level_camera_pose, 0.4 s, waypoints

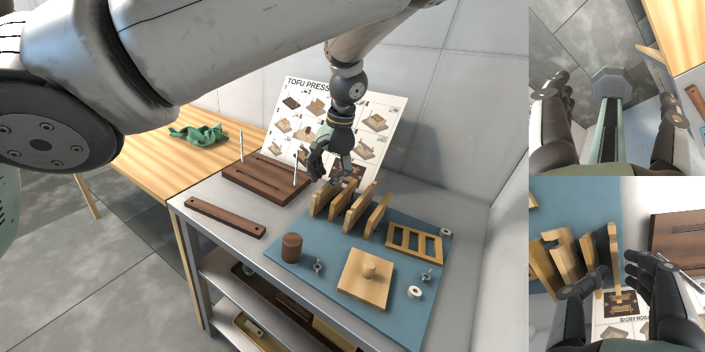R 162 371 559, -5 100 5, -77 -6 64, 22, tips 0 -20 145, 23 19 147, 0 19 147, -23 19 147. L -498 295 584, 0 100 0, 97 0 22, 126, tips 0 76 145, 23 -74 147, 0 -74 147, -23 -74 147. Base. Camera 483, 0 55 83, 100 0 0
R541593390495600505423494564022t500500500i500500500m500500500r500500500 L375574396500600500597500522126t500500500i500500500m500500500r500500500 B500500500

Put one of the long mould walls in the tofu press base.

R541600390495600505423493564022
